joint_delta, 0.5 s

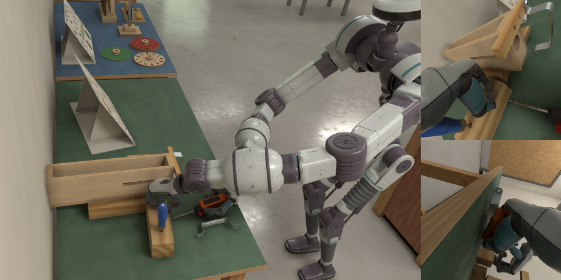R joints 62 11 -66 82 8 -21 -41, 799 247 829, 92 15 -36, -15 99 2, 36, tips 26 31 154, 30 88 155, 5 86 154. L joints 101 33 -98 50 107 -38 -32, 973 280 869, 6 6 -100, -78 62 -1, 0, tips 24 -46 133, 27 -70 135, 9 -54 92. Torso joints 490. Base. Camera 1146 1197 1888, -26 -76 -60, -97 23 13

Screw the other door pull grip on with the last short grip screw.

R507498496491507503500485t501528492i500482496m500493497 L498499499498499501498500t500500500i499498503m500500500 B500500500
